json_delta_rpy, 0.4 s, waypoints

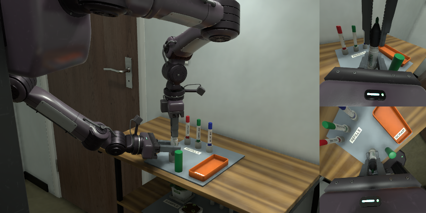R 482 -147 116, 0 0 -100, -79 -61 0, 20. L 486 -151 59, 67 -72 -17, -73 -68 0, 23. Base. Camera -541 -726 639, 80 50 -34, 52 -85 -1

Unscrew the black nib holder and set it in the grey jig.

{"right": {"position": {"x": -0.5, "y": 0.7, "z": 2.1}, "rotation": {"roll": -0.1, "pitch": -0.1, "yaw": 47.1}, "grip": 0.00}, "left": {"position": {"x": -0.1, "y": -0.1, "z": -2.0}, "rotation": {"roll": 0.2, "pitch": 0.2, "yaw": 0.0}, "grip": 0.00}, "base": {"forward": 0.1, "left": 0.1, "turn_left": 0.0}}
